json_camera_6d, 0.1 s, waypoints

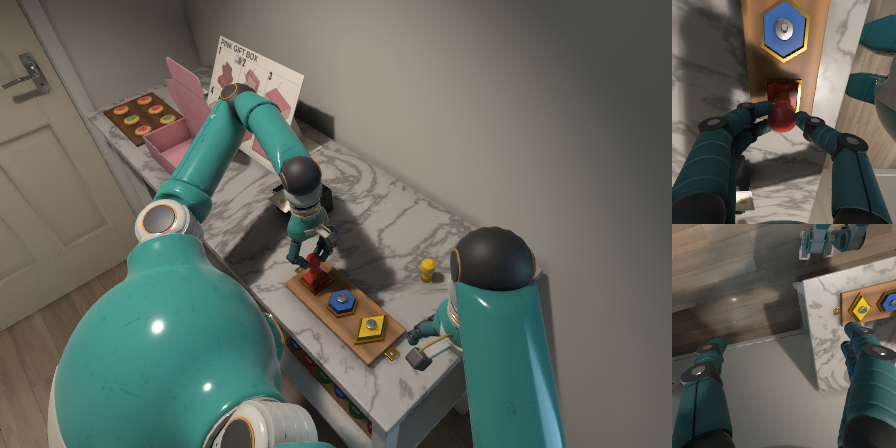R 158 200 574, 5 69 72, -52 -60 61, 126, tips 0 -75 146, 12 74 147, -12 74 147. L -52 76 955, 5 70 72, -75 50 -43, 22, tips 0 19 145, 12 -19 146, -12 -19 146. Base. Camera 1702, -6 -69 -72
{"right": {"position": [0.158, 0.200, 0.574], "rotation": [-0.853, 0.408, -0.326, -0.519, -0.597, 0.612], "gripper": 0.126, "thumb": [0.000, -0.075, 0.146], "index": [0.012, 0.074, 0.147], "middle": [-0.012, 0.074, 0.147]}, "left": {"position": [-0.052, 0.076, 0.955], "rotation": [0.655, 0.518, -0.551, -0.754, 0.496, -0.430], "gripper": 0.022, "thumb": [0.000, 0.019, 0.145], "index": [0.012, -0.019, 0.146], "middle": [-0.012, -0.019, 0.146]}, "base": [0.000, 0.000, 0.000]}

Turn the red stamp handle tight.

{"right": {"position": [0.158, 0.200, 0.574], "rotation": [-0.853, 0.407, -0.326, -0.519, -0.597, 0.612], "gripper": 0.126, "thumb": [0.000, -0.075, 0.146], "index": [0.012, 0.074, 0.147], "middle": [-0.012, 0.074, 0.147]}, "left": {"position": [-0.051, 0.076, 0.957], "rotation": [0.241, 0.686, -0.687, -0.969, 0.210, -0.129], "gripper": 0.008, "thumb": [0.000, 0.003, 0.139], "index": [0.012, -0.009, 0.142], "middle": [-0.012, -0.008, 0.142]}, "base": [0.000, 0.000, 0.000]}
